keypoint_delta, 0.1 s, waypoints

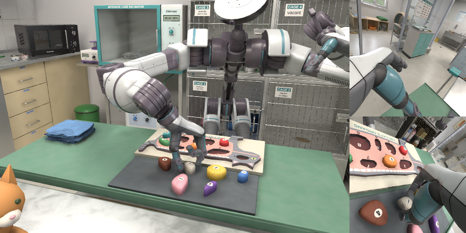R 48 435 797, 7 99 -14, 90 0 44, 27, tips 21 25 153, 22 90 155, 8 54 93. L 498 162 893, -49 66 -57, -73 5 69, 119, tips 21 13 152, 30 -130 154, 6 -130 154. Camera 473, 0 33 94, 100 0 0

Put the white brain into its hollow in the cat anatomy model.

R500500501509499503492499494t500506500i501492500m500500500 L500500500
